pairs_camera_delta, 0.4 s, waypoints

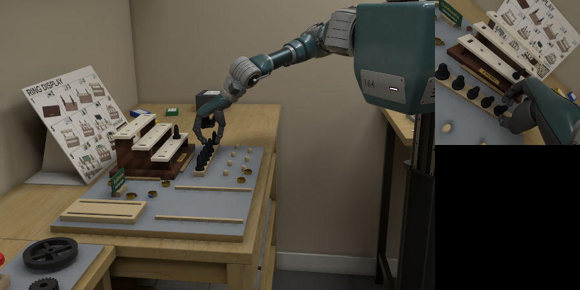R -21 -17 1394, 3 95 31, -99 -2 17, 24, tips 15 28 124, 24 66 126, 6 67 126, -10 41 66, -22 39 60. Base. Camera 478, -4 -95 -30

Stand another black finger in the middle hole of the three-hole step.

position x=-1 y=+0 z=+0 grip=-11 thumb thumb_x=+0 thumb_y=+5 thumb_z=+0 index index_x=+0 index_y=-6 index_z=+0 middle middle_x=+0 middle_y=-6 middle_z=+0 ring ring_x=+0 ring_y=+0 ring_z=-1 little little_x=+0 little_y=+0 little_z=+0 | base forward=+0 left=+0 turn_left=+0.0
